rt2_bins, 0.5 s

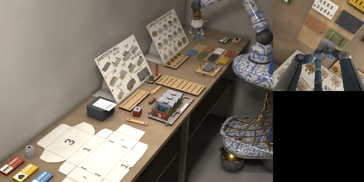R 522 28 123, -4 -22 -97, -1 97 -22, 17, tips 0 -4 144, 21 11 146, -20 10 146. Base. Camera -370 2361 1180, 44 -72 -53, -86 -52 -1

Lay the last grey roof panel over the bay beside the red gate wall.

0 128 128 128 128 128 128 251 128 127 128 127 129 127 129 129 128 126 165 128
